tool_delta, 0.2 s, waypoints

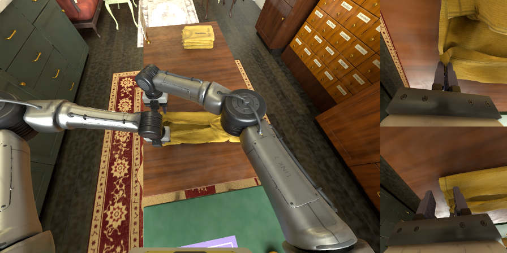R -143 501 334, 0 100 -8, 100 0 2, 40. L -127 541 198, -1 100 8, 100 0 1, 4. Base. Head 0 64. Camera 561, 0 90 44, 100 0 0

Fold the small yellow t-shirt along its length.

R502500516 L500500500500500500496 B500500500
